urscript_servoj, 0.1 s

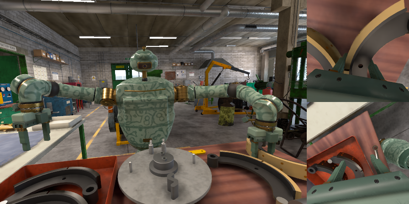R joints 140 66 -120 97 -113 112 -91, 512 -411 153, -1 -1 -100, -99 14 1, 74. L joints 119 71 -113 89 -114 98 -12, 517 476 40, -2 -1 -100, -2 100 -1, 58. Torso joints 200. Base. Camera 1040 13 358, -99 4 -14, 5 100 -4
servoj([2.4430, 1.1587, -2.0953, 1.6931, -1.9735, 1.9481, -1.5895]) # right
rq_move(83) # right
servoj([2.0695, 1.2409, -1.9679, 1.5479, -1.9948, 1.7027, -0.2167]) # left
rq_move(121) # left
set_torso([0.200])
set_base([0.000, 0.000, 0.0000])

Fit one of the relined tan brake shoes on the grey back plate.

servoj([2.4398, 1.1631, -2.0963, 1.6946, -1.9736, 1.9436, -1.5897]) # right
servoj([2.2542, 1.2317, -2.0123, 1.5592, -2.0319, 1.8728, -0.2838]) # left
rq_move(145) # left
set_torso([0.201])
set_base([0.000, 0.000, -0.0005])
